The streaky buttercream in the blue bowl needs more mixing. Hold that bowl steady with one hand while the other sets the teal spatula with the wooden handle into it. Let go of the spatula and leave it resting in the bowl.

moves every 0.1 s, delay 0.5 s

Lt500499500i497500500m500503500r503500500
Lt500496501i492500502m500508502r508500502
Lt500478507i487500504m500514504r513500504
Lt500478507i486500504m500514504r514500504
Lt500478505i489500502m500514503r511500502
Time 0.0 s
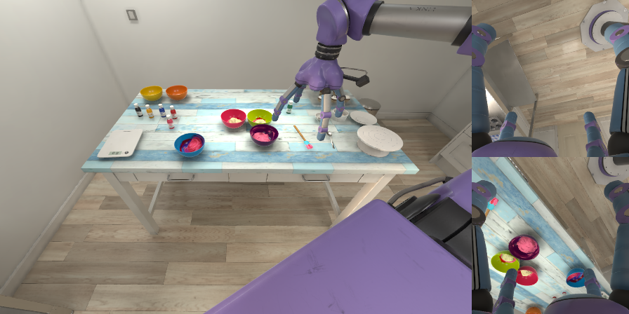C545 R562588387500600500401500488195t500390679i609500679m500609679r391500679 L363584274500600500587500549195t500610679i610500679m500390679r390500679

Lt500478504i493500501m500514503r507500501
Lt500478502i495500500m500514502r505500500
Lt500478501i495500500m500514502r505500500
Lt500478499i495500500m500514501r505500500
Lt500478498i495500500m500514501r505500500
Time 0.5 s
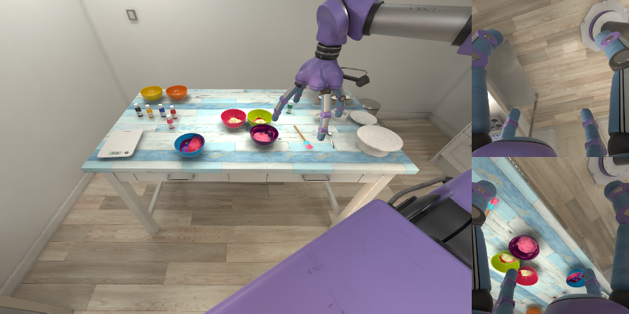C545 R562588387500600500401500488195t500390679i609500679m500609679r391500679 L363584274500600500587500549170t500592685i598500682m500402682r402500682

Lt500479497i495500500m500514500r505500500
Lt500484496i495500500m500514500r505500500
Lt500489495i496500499m500514499r504500499
Lt500492495i496500499m500514498r504500499
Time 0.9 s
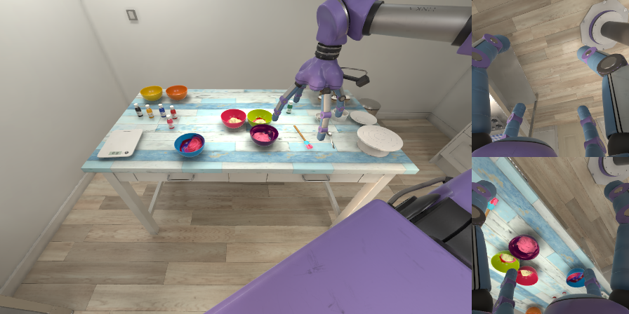C545 R562588387500600500401500488195t500390679i609500679m500609679r391500679 L363584274500600500587500549127t500566688i590500683m500419685r410500683

R500501502500501501500t500507500i493500500m500493500r507500500 Lt500494496
R499503510500504503500t500512500i488500500m500488500r512500500 L500501499501500499500i497500499m500510498r503500499
R498507519501507507500t500511500i489500500m500489500r511500500 L500502499503500498500t500498499i497500499m500509499r503500499
R496511529502511511500t500508499i489500499m500489499r510500499 L499503499504499497500i497500499m500508499r503500499
